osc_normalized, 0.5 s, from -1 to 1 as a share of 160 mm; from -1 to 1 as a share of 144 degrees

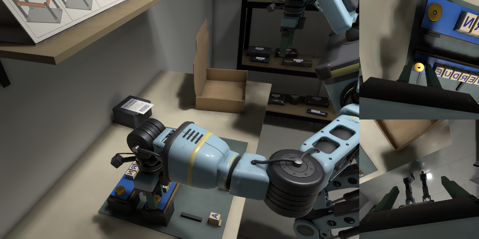R 348 -111 276, 0 0 -100, 0 -100 0, 110. L 497 588 86, 1 0 -100, 18 -98 0, 33. Base. Camera 173 972 694, 43 -69 -58, -87 -49 -4

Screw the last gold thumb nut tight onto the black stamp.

[0.000, 0.000, 0.000, 0.000, 0.000, 0.000, -1.00, 0.004, 0.000, 0.013, -0.002, 0.000, 0.386, 0.39, 0.000, 0.000, 0.000]
